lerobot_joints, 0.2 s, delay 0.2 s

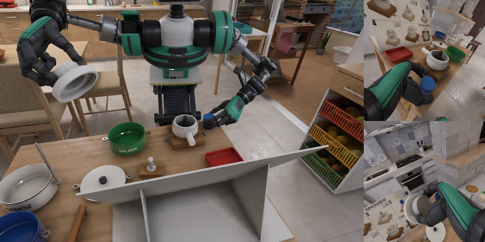R joints 144 64 -118 96 86 -47 92, 638 -277 345, 46 62 -64, 80 -60 -1, 50, tips 14 14 124, 24 79 126, 6 80 126, -10 43 56, -22 42 51. L joints 8 56 -11 125 88 -50 25, 405 107 45, -25 -72 -64, -95 32 1, 57, tips 15 -10 124, 24 -82 125, 7 -83 125, -10 -40 61, -22 -40 55. Torso joints 227. Base. Camera 1049 -89 508, -80 10 -59, 11 99 2
{"right_j1.pos": 144.1, "right_j2.pos": 64.1, "right_j3.pos": -118.4, "right_j4.pos": 95.9, "right_j5.pos": 86.2, "right_j6.pos": -46.8, "right_j7.pos": 91.7, "right_grip.pos": 53, "right_thumb_x.pos": 13.8, "right_thumb_y.pos": 13.9, "right_thumb_z.pos": 124.3, "right_index_x.pos": 23.7, "right_index_y.pos": 78.9, "right_index_z.pos": 125.6, "right_middle_x.pos": 6.5, "right_middle_y.pos": 79.8, "right_middle_z.pos": 125.6, "right_ring_x.pos": -10.4, "right_ring_y.pos": 42.8, "right_ring_z.pos": 56.0, "right_little_x.pos": -22.0, "right_little_y.pos": 42.2, "right_little_z.pos": 51.2, "left_j1.pos": 7.8, "left_j2.pos": 56.2, "left_j3.pos": -11.4, "left_j4.pos": 125.5, "left_j5.pos": 88.4, "left_j6.pos": -50.0, "left_j7.pos": 25.1, "left_grip.pos": 60, "left_thumb_x.pos": 15.2, "left_thumb_y.pos": -10.3, "left_thumb_z.pos": 124.4, "left_index_x.pos": 23.9, "left_index_y.pos": -82.4, "left_index_z.pos": 125.3, "left_middle_x.pos": 6.6, "left_middle_y.pos": -82.7, "left_middle_z.pos": 125.2, "left_ring_x.pos": -9.6, "left_ring_y.pos": -40.5, "left_ring_z.pos": 61.3, "left_little_x.pos": -21.8, "left_little_y.pos": -39.8, "left_little_z.pos": 55.5, "t1.pos": 227.1, "forward.pos": 0.0, "left.pos": 0.0, "turn_left.pos": 0.0}

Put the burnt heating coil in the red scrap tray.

{"right_j1.pos": 144.1, "right_j2.pos": 64.2, "right_j3.pos": -118.4, "right_j4.pos": 96.0, "right_j5.pos": 86.1, "right_j6.pos": -46.8, "right_j7.pos": 91.8, "right_grip.pos": 37, "right_thumb_x.pos": 16.2, "right_thumb_y.pos": 39.3, "right_thumb_z.pos": 119.3, "right_index_x.pos": 22.3, "right_index_y.pos": 67.5, "right_index_z.pos": 124.3, "right_middle_x.pos": 6.1, "right_middle_y.pos": 67.1, "right_middle_z.pos": 122.6, "right_ring_x.pos": -10.5, "right_ring_y.pos": 42.5, "right_ring_z.pos": 56.1, "right_little_x.pos": -21.3, "right_little_y.pos": 41.3, "right_little_z.pos": 51.8, "left_j1.pos": 8.3, "left_j2.pos": 57.1, "left_j3.pos": -9.9, "left_j4.pos": 125.5, "left_j5.pos": 90.2, "left_j6.pos": -51.1, "left_j7.pos": 25.3, "left_grip.pos": 59, "left_thumb_x.pos": 15.6, "left_thumb_y.pos": -10.6, "left_thumb_z.pos": 124.3, "left_index_x.pos": 23.8, "left_index_y.pos": -81.8, "left_index_z.pos": 125.3, "left_middle_x.pos": 6.6, "left_middle_y.pos": -82.1, "left_middle_z.pos": 125.2, "left_ring_x.pos": -9.6, "left_ring_y.pos": -40.4, "left_ring_z.pos": 65.4, "left_little_x.pos": -21.4, "left_little_y.pos": -39.5, "left_little_z.pos": 58.7, "t1.pos": 227.2, "forward.pos": 0.0, "left.pos": 0.1, "turn_left.pos": 0.0}
